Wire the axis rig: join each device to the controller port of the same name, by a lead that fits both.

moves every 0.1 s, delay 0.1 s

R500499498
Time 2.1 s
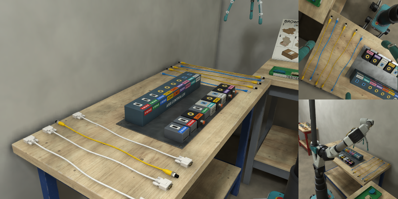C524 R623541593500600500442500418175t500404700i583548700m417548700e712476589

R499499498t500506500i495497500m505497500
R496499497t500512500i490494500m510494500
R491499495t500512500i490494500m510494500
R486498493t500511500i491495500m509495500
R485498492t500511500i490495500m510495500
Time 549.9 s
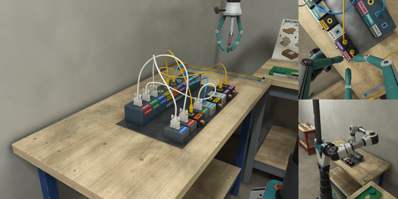C524 R593569555499600496518504598028t500480700i518510700m482510700e657496617

B500555497
B500545497
B500529498
B500511499
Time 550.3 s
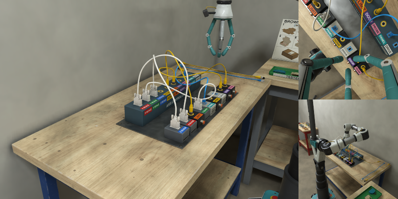C524 R578569534500600498519502598028t500480700i518510700m482510700e645496599

hold
hold
hold
hold
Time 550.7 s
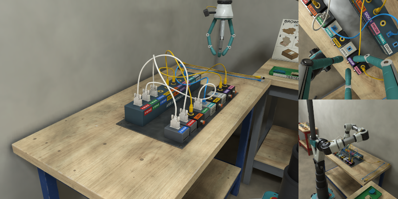C524 R580569537499600496519504598028t500480700i518510700m482510700e647497599

hold
hold
hold
hold
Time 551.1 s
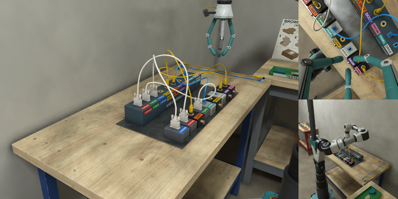C524 R579569536500600496519504598028t500480700i518510700m482510700e645496597

hold
hold
hold
hold
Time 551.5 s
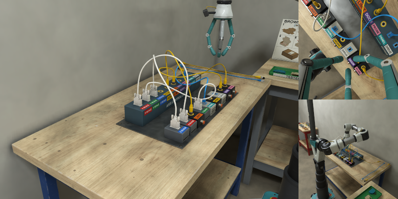C524 R579569535500600497519503598028t500480700i518510700m482510700e645496597

hold
R500489498t500501500i499499500m501499500
R500478499499502500500
R500460503498507501500t500501500
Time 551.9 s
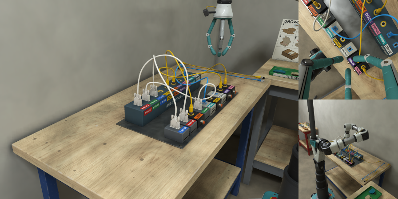C524 R579568536500600496519504598027t500480700i517510700m483510700e645496598

R499449510495514502500
R497451527492522503500
R495463546490528504500
R493478565489532505500e551510525
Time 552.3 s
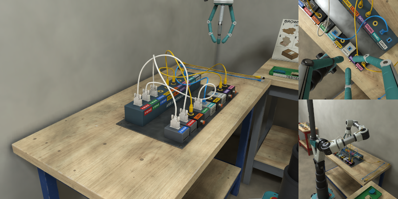C524 R578556538497600493530508595026t500481700i517509700m483509699e650492599

R492489577488534507500e556516526
R492495583489535508500
R492498585490535509500
R492499585491535510500
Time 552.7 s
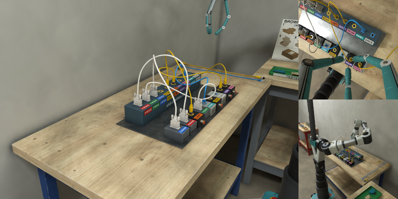C524 R575550563484597482563524574026t500481700i517509700m483509699e666496606

R492500584492535511500
R493499583493536512500
R493500582495536512500
R493501581496536513500e536512505
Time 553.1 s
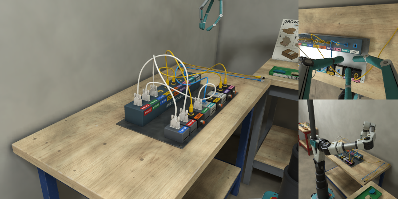C524 R571550586469593481581536547026t500481700i517509700m483509699e680502611

R493504578497535513500
R495516570498535514500
R496530559500535514500
R497550547501536514500
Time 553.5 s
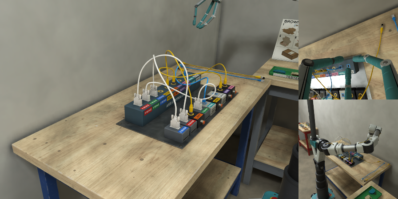C524 R567553615449586495586551508026t500481700i517509700m483509699e690506612

R497563536502536514500
R498573529503535514500
R498577525505535514500
R498579523506535513500
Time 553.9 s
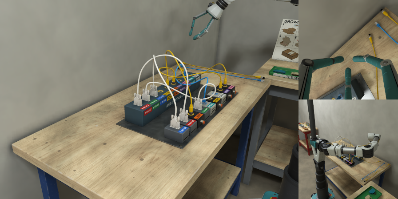C524 R566572629440578518575563478026t500481700i517509700m483509699e698513613

R496578522507535512500e478519503
R494575520508533512500e465524502
R492571518508532511500e457530501
R491565514509530510500e449536498
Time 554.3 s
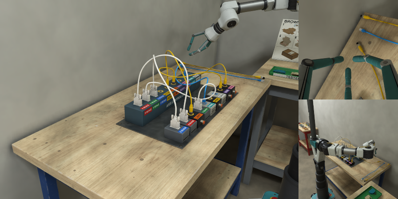C524 R565596638443568545554573459026t500481700i517509700m483509699e693519614

R491559510508527508500e447537495
R492547506507522507500
R494534504506516505500
R497519501504510503500
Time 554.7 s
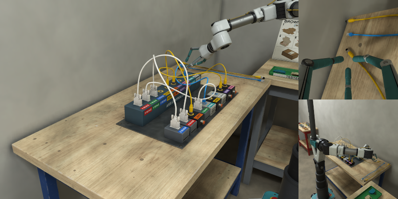C524 R563614643452560564536580452026t500481700i517509700m483509699e678530613

hold
hold
R500499499
hold
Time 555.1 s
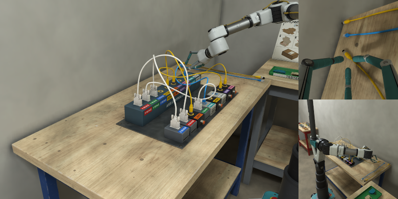C524 R562618644455557569531582452026t500481700i517509700m483509699e673534612

hold
R497500504
R493501510500499500500
R488502518500498500500
R485504523500497500500
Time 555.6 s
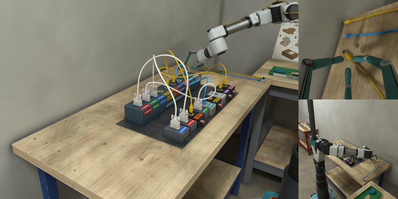C524 R561618646455557569531582452026t500481700i517509700m483509699e672534612

R485508523
R486512520e486505496
R490513514e487507496
R493512509e490506497
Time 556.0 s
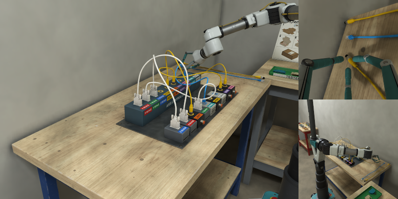C524 R556621653454557568532582452026t500481700i517509700m483509699e669536611

R497509504
R499507501
R500504500
hold
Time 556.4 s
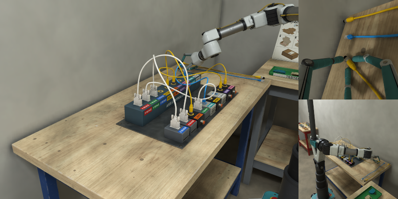C524 R555624655454557568532582453025t500481700i517508699m483508699e667537610

hold
Ri500503500m500503501
hold
Ri500504501m500504501
Ri489496501m514494499
Ri485495499m515494499
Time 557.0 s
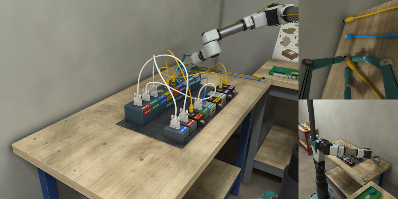C524 R555624655453557568532582453024t500481700i516507699m484507699e666537610

Ri489496499m510496499
Ri491503499m509500498
Ri492505499m510501498
hold
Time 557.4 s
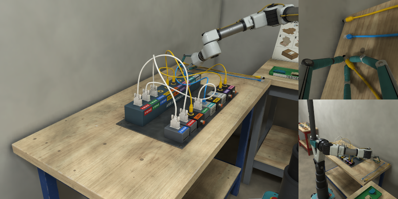C524 R555625655454557568532582453016t500481700i512504701m489504701e666538610

Rm510499498
Rm510499497
Ri492504499
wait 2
R500494499499500499500
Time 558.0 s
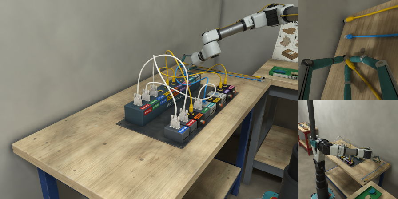C524 R555625655454557568532582453016t500481700i513504701m490504701e666537610

R500487499498500499500
R500477499497500498500
R500470499496500497500
R500469499
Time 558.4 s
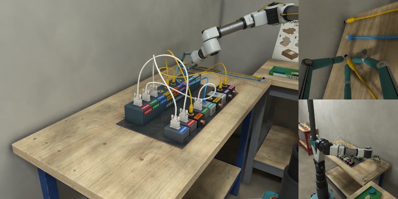C524 R555621655454559566533581451018t500481700i513510702m490504701e667536610

R499473499497500498500
R499482499
R500489499498500499500
hold
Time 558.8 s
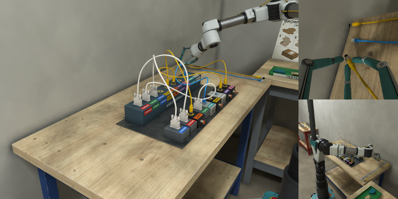C524 R555614655456562564535578449018t500481700i513510703m490504701e669532611

hold
hold
hold
R500492497499496499500e503494501
R500484495498492498500
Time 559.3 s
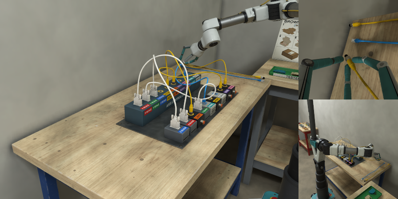C524 R555614655456563564536578448018t500481700i513510703m490504701e669531611

R500470492495485495500
R500459489492478493500
R499448487491473491500
R498442486490470490500
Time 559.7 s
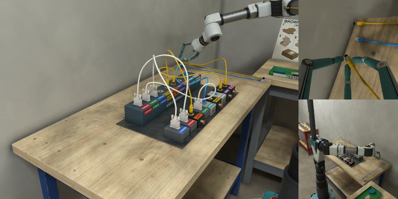C524 R555608653452568555546573450018t500481700i513510703m490504701e674526613

R496439485491469489500
R494439484491468488500
R494439482493468487500
R493440481493467486500
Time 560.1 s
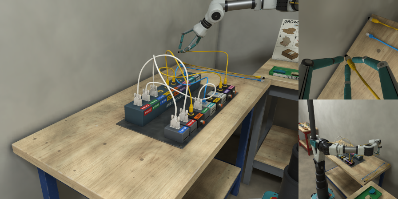C524 R554591648447579532568562461018t500481700i513510703m490504700e680519613

R493440480495467486500
R493440480496467486500
R493441479497467486500
R493441479498468485500
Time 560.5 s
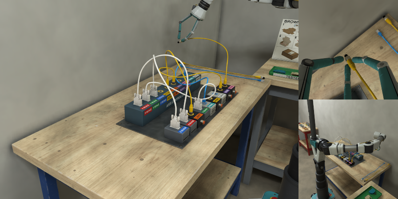C524 R552574641453588509586548484018t500481700i513510703m490504700e673515612

R493442477500468485500
R492445474502468485500
R491454465503468485500
R490466456504469485500
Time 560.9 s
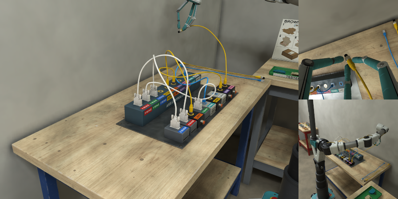C524 R550557634467594494593534515018t500481700i513510703m490504700e656506606

R489480445506469485500
R488491437507469486500
R488498432508469486500
R488501429509469487500e468487473
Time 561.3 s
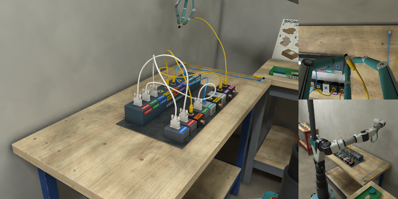C524 R548549619485598491586518547018t500481700i513510703m490503700e641500596

R488502428510469488500
R488502427511469489500
R489503426511469489500
R490503426512469490500
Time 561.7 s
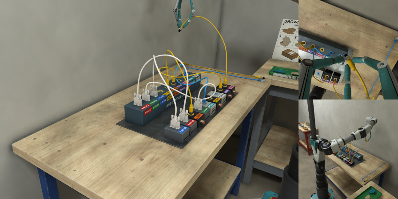C524 R545550598500600499567501574018t500481700i513510703m490503700e632495588

R490504426512469491500
R491505427513469493500
R493509433513472494500
R494516441514476495500
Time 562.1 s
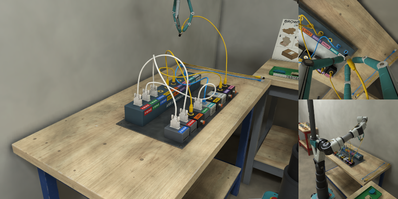C524 R542551577508599514538484591018t500481700i513510703m490503700e624492578

R496529456513483496500
R497542470513490497500
R499552482513495497500
R499557488513498498500
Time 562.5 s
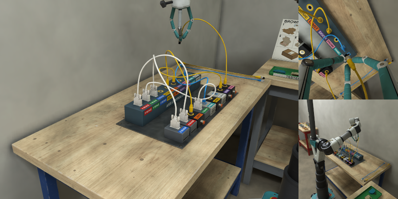C524 R540558562509595530517469594018t500481700i513510703m491503700e618491571

R499558490512499498500
R499559491512500498500
R499558492512500498500
R500557492512500498500
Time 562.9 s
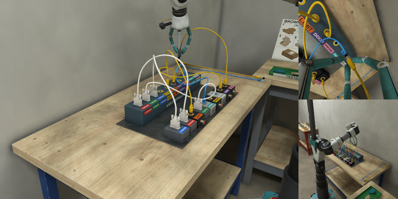C524 R540576560510590543514456589018t500481700i513510703m491503700e612498567

R500550493510500499500
R500542495507500499500
R500529497
R501519498
